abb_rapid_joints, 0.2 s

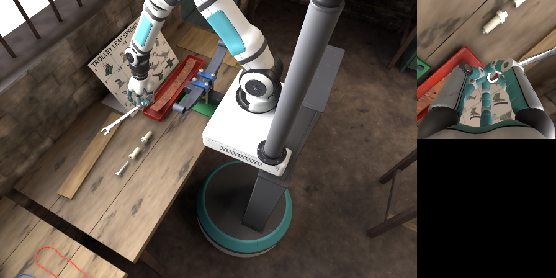R joints -4 33 118 20 28 -11, 526 76 970, 4 16 -99, 100 -4 3, 17, tips 0 -9 142, 15 -10 143, 14 25 147, -8 9 143, -7 -2 142. Torso joints 811. Base. Camera -76 649 1923, 24 -48 -85, -90 -44 0
MoveAbsJ [-4.3,33.1,117.8,20.3,27.7,-11.3], vmax, fine, tool0;
g_MoveTo 17.3;
Set_thumb [0.0,-9.1,142.0];
Set_index [15.0,-9.5,143.5];
Set_middle [14.0,25.4,147.5];
Set_ring [-7.7,8.9,143.4];
Set_little [-7.3,-1.7,141.8];
Set_torso [811.5];
Set_base [0.0,0.0,0.0];

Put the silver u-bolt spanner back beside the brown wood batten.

MoveAbsJ [-8.5,33.4,118.9,23.7,23.4,-1.7], vmax, fine, tool0;
g_MoveTo 2.0;
Set_thumb [0.0,-1.1,136.9];
Set_index [2.8,6.3,133.4];
Set_middle [-1.0,-0.5,131.4];
Set_ring [4.1,-5.3,130.9];
Set_little [8.8,2.4,130.9];
Set_base [-0.1,-0.1,0.0];
